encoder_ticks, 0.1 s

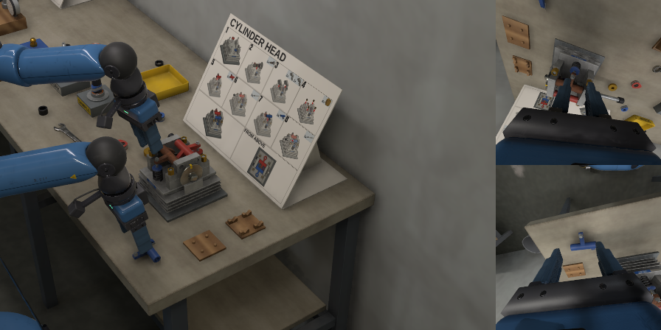R joints 16 -9 108 5 -88 -26, 407 -291 936, 19 4 -98, -18 98 0, 64. L joints -40 22 82 -8 -94 58, 505 -102 1011, 23 -1 -97, -32 94 -8, 30. Torso joints 845. Base. Camera 112 -1504 2076, 32 72 -61, 92 -40 1
2235,1940,3275,2107,1041,1748,64,1590,2303,2976,1954,984,2713,30,845,0,0,2048

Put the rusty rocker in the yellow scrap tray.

2228,1922,3277,2108,1065,1745,64,1554,2318,2945,1893,1000,2666,30,845,0,0,2048
